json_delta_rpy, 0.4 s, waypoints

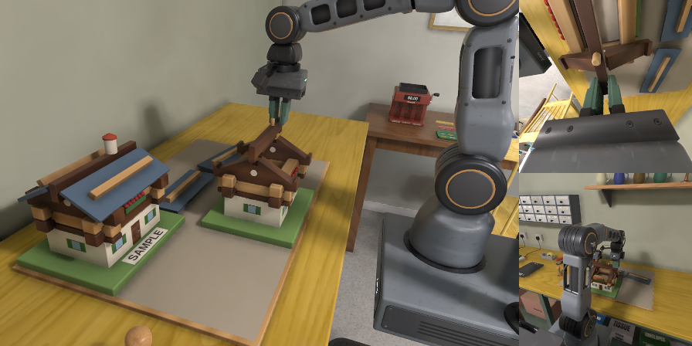R 446 -37 1052, 1 0 -100, 100 1 1, 11. Base. Camera 254 710 1289, 26 -86 -44, -95 -32 6

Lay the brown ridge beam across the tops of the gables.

{"arm": {"position": {"x": -0.5, "y": -1.0, "z": -9.6}, "rotation": {"roll": 0.2, "pitch": -0.2, "yaw": 0.0}, "grip": 0.00}}
